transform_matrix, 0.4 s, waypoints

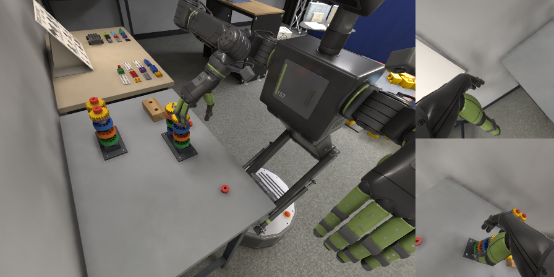R 439 -69 191, 1 4 -100, 99 -15 0, 52, tips 15 13 124, 24 80 125, 6 81 125, -10 40 66, -22 39 59. L 417 327 309, 0 0 -100, -100 0 0, 96, tips 15 12 123, 21 -106 124, 4 -106 125, -13 -107 122, -28 -104 102. Base. Camera 669 310 565, -42 -57 -71, -84 53 7
right matrix: 0.145 0.989 0.009 0.439 0.988 -0.146 0.042 -0.069 0.042 0.003 -0.999 0.191; gripper: 0.052; thumb: 0.015 0.013 0.124; index: 0.024 0.080 0.125; middle: 0.006 0.081 0.125; ring: -0.010 0.040 0.066; little: -0.022 0.039 0.059
left matrix: -0.001 -1.000 -0.004 0.417 -1.000 0.001 -0.002 0.327 0.002 0.004 -1.000 0.309; gripper: 0.096; thumb: 0.015 0.012 0.123; index: 0.021 -0.106 0.124; middle: 0.004 -0.106 0.125; ring: -0.013 -0.107 0.122; little: -0.028 -0.104 0.102
base: 0.000 0.000 0.000

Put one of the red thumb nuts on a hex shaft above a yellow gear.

right matrix: 0.071 0.997 0.002 0.427 0.997 -0.071 0.020 0.007 0.020 0.001 -1.000 0.136; gripper: 0.044; thumb: 0.015 0.016 0.124; index: 0.024 0.076 0.125; middle: 0.006 0.077 0.125; ring: -0.010 0.039 0.066; little: -0.021 0.039 0.059
left matrix: -0.001 -1.000 -0.004 0.417 -1.000 0.001 -0.003 0.327 0.003 0.004 -1.000 0.309
